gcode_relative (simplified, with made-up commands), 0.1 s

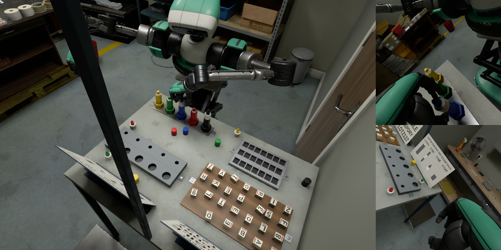R 549 -308 1062, 0 0 -100, 90 43 0, 17, tips 15 24 124, 15 69 125, 6 43 74, -10 40 66, -22 39 60. L 417 75 968, -1 1 -100, 25 97 1, 36, tips 15 -21 124, 24 -72 125, 6 -72 125, -10 -41 64, -22 -40 57. Base. Camera 1084 399 1639, -61 -26 -75, -43 90 3

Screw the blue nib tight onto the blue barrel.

T1 G91 G1 X0.0 Y0.0 Z0.0 A0.0 B0.0 C0.0 S17.0
T2 G91 G1 X-0.3 Y0.2 Z0.1 A-0.1 B0.3 C11.4 S36.3
